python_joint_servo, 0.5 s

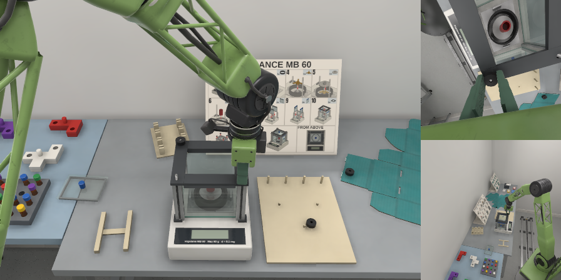R joints 15 22 117 0 41 47, 679 -169 200, 0 0 -100, 88 47 0, 24. Torso joints 577. Base. Camera 141 -451 814, 64 44 -64, 56 -83 -1
arm.servo_j([0.266, 0.388, 2.037, -0.004, 0.714, 0.817])
arm.gripper.move(0.024)
torso.move(0.577)
base.move(0.000, 0.000, 0.000)

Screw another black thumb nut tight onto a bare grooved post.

arm.servo_j([0.268, 0.388, 2.036, -0.002, 0.716, 1.633])
arm.gripper.move(0.014)
